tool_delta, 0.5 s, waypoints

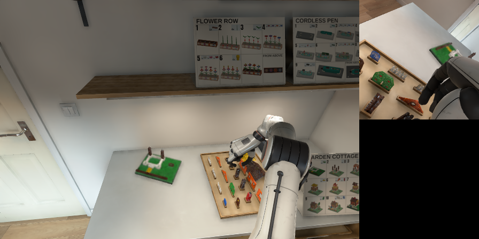R 328 720 634, 0 100 0, -99 0 -12, 15, tips 24 41 154, 24 92 157, 9 62 105, -14 57 94, -30 56 84. Base. Camera 824, 0 54 84, 100 0 0

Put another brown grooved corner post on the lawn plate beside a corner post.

R503500543500500501501t500500500i500500500m500500500l500500500 B500500500
